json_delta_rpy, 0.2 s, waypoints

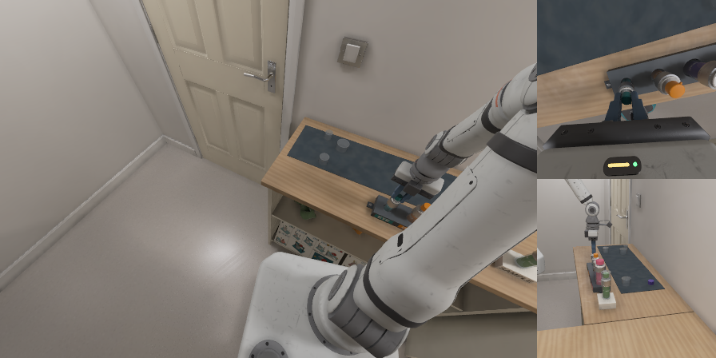R 418 -166 970, 0 0 -100, -42 -91 0, 17. Base. Camera -7 166 1568, 55 12 -83, 22 -98 0

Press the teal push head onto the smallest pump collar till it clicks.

{"arm": {"position": {"x": -0.3, "y": 0.2, "z": -1.4}, "grip": 0.08}}
